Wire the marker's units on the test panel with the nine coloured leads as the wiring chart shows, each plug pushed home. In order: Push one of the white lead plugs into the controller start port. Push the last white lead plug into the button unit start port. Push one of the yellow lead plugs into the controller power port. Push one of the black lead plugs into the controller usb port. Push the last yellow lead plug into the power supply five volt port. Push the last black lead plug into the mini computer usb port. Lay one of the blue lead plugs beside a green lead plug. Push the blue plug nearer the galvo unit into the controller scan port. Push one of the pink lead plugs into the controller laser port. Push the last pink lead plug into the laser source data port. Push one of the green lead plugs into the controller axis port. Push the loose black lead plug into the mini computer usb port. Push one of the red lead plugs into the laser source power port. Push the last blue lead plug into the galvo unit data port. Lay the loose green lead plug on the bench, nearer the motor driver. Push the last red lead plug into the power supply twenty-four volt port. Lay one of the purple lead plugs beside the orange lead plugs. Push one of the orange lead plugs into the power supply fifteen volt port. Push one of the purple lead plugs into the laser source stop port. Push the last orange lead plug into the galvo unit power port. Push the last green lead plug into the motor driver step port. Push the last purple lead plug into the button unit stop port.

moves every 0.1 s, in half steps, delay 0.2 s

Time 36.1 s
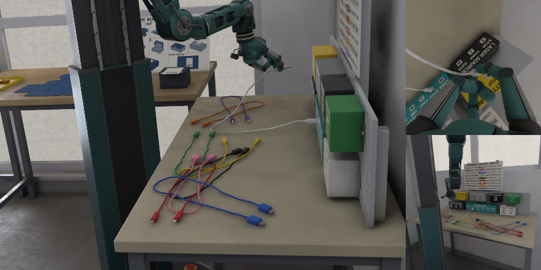C519 R556601685570570517568428516021t500529605i512507650m489506650e479549636

R533502475501546506500
R535504481502530504500
R528504488
R519502494501504502500
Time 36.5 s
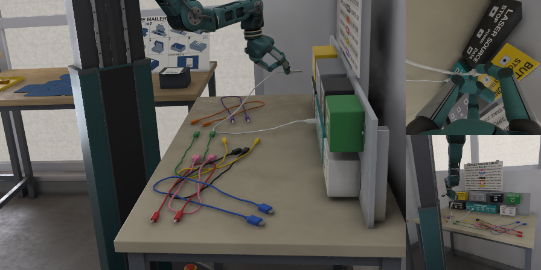C519 R563602679567574490573433490021t500529605i512507650m489506650e487543641

R508500499
hold
hold
hold
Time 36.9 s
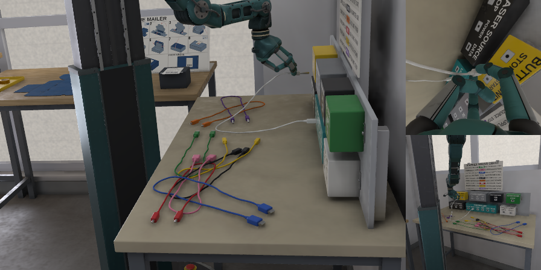C519 R566602677565575488573433487021t500529605i512507650m489506650e489541642

R500500500
hold
hold
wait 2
R500498496
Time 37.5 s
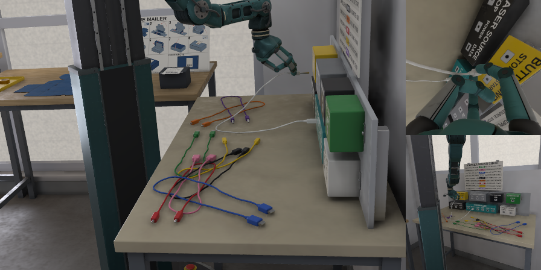C519 R566602677566575488573433487021t500529605i512507650m489506650e489541642

R501496491
R502496488500498500500
R502496488
R502496490499498498500
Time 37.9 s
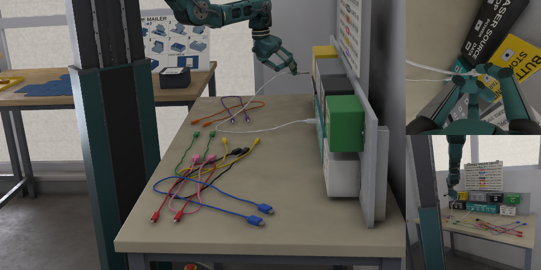C519 R567602676566575489574433487021t500529605i512507650m489506650e489542641

R502494490
R502494488500498500500
R502496488
R501496491
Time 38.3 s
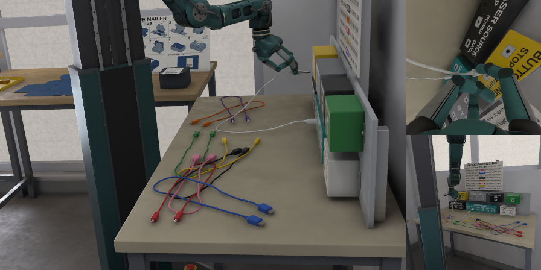C519 R567601674566574489573433488021t500529605i512507650m489506650e488543640

R502496490
R502496490499498498500
R502496488
R505496491
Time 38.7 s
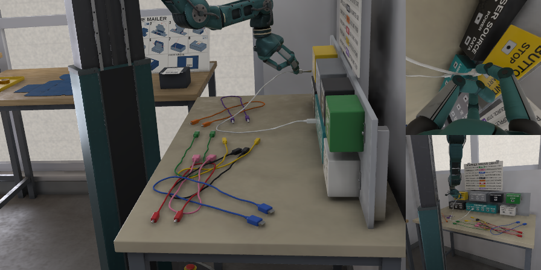C519 R568600672566574490573433489021t500529605i512507650m489506650e488543638

R508498492
R509500496
R510500498
R510500498
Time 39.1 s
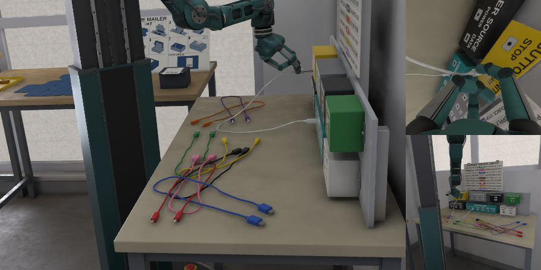C519 R569600670567574490573433489021t500529605i512507650m489506650e489544637

R510500498
R510500498
R510500498
R510500498
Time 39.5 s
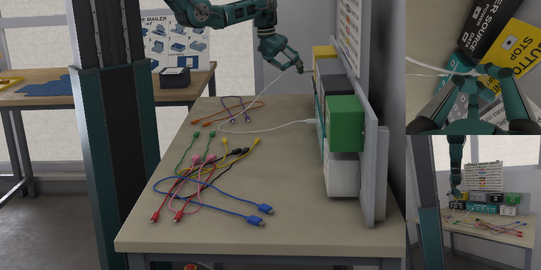C519 R571600670567574490573433489021t500529605i512507650m489506650e490542638

R513498499
R514498498
R516500497
R518500497
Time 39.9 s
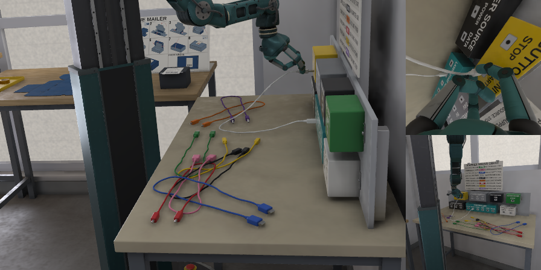C519 R572600670567574490573433490021t500529605i512507650m489506649e492541638

R518500497
R518498497
R521498498
R523498497
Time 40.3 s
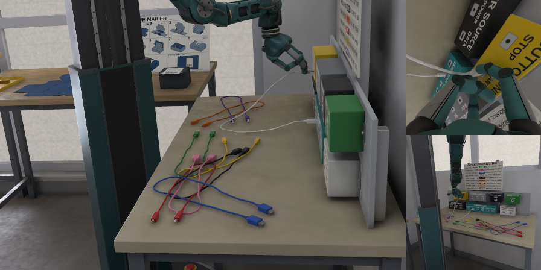C519 R574600670566574490573433490021t500529605i512507650m489506649e494540639

R527498497502500499500t500500502
R531500496t500500499
R531500496
R527498497t500500499
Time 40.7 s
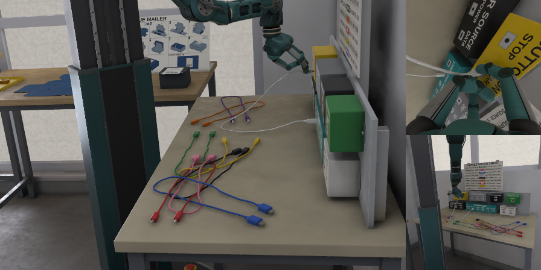C519 R576600669566574490574433489021t500529606i512507649m489506649e495538639

R524498496
R529498496t500500501
R532498497
R506504499500500500500
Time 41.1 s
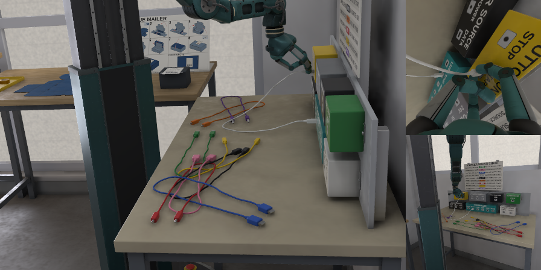C519 R577600669566575490574434489021t500529605i512507649m489506649e497537639

hold
hold
hold
R508502499500500500500
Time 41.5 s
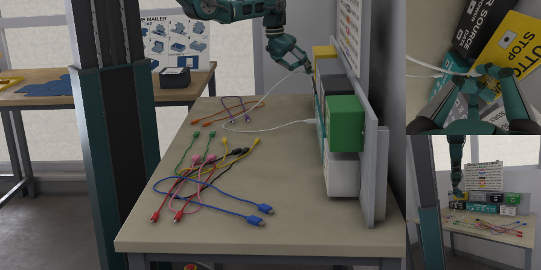C519 R577600669566575490574434489021t500529605i512507649m489506649e496538639

hold
Rt500500499i503502498m498501498
Ri509505499m491505499
Rt500500501i509505498m491505498
